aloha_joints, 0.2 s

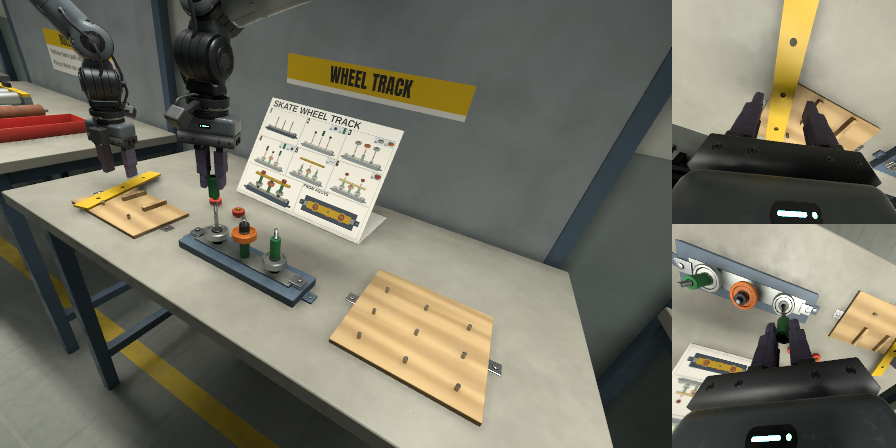R joints 71 0 -110 96 -72 -21 159, 302 47 1007, 0 0 -100, -44 90 0, 19. L joints 68 59 -122 88 -39 -9 -49, 365 429 906, 0 0 -100, 24 -97 0, 56. Torso joints 659. Base. Camera -109 -365 1255, 82 30 -49, 41 -90 14
[1.191, 1.038, -2.128, 1.534, -0.680, -0.165, -0.849, 0.59, 1.240, 0.003, -1.918, 1.669, -1.257, -0.363, 2.782, 0.20, 0.659, 0.000, 0.000, 0.000]

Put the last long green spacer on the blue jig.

[1.191, 1.038, -2.128, 1.534, -0.680, -0.165, -0.849, 0.59, 1.229, 0.004, -1.927, 1.651, -1.243, -0.368, 2.764, 0.00, 0.659, 0.000, 0.000, 0.000]
